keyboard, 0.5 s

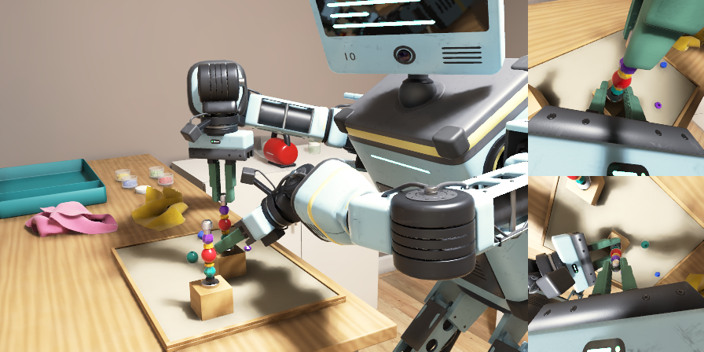R -85 279 947, -1 100 0, -95 -1 32, 17. L -83 374 947, -74 58 33, 41 0 91, 29. Base. Camera 445, -1 25 97, 100 3 0

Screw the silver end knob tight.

R> a1 e59 x17 L> x9
